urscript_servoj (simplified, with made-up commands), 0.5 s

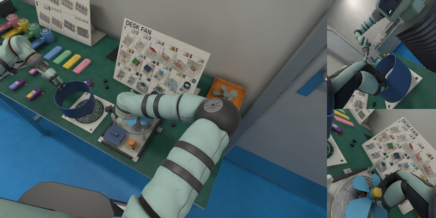R joints 100 53 -104 113 -152 72 -98, 521 -118 82, -1 1 -100, 100 -3 -1, 17, tips 12 23 104, 18 55 105, 3 51 105. L joints 62 50 -39 60 -97 113 54, 541 226 113, -8 -27 -96, 27 92 -28, 0, tips 12 -33 104, 18 -41 105, 4 -43 105. Torso joints 224. Base. Camera 127 -276 738, 54 7 -84, 19 -98 4
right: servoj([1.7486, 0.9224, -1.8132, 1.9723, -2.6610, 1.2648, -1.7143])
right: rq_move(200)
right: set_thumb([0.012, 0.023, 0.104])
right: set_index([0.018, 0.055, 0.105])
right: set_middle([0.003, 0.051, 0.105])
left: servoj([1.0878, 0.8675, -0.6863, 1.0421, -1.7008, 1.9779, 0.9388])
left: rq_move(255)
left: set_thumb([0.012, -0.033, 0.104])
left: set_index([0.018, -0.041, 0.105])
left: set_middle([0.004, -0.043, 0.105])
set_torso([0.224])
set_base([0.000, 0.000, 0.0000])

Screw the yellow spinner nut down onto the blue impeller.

right: servoj([1.8031, 0.6051, -1.7907, 1.6279, -2.4622, 1.9609, -1.2484])
right: rq_move(247)
right: set_thumb([0.015, 0.039, 0.099])
right: set_index([0.017, 0.044, 0.102])
right: set_middle([0.004, 0.046, 0.103])
left: servoj([1.0877, 0.8671, -0.6860, 1.0404, -1.6995, 1.9791, 0.9372])
left: set_thumb([0.019, -0.070, 0.080])
left: set_index([0.014, -0.008, 0.079])
left: set_middle([0.005, -0.027, 0.093])
set_base([0.000, 0.000, -0.0002])
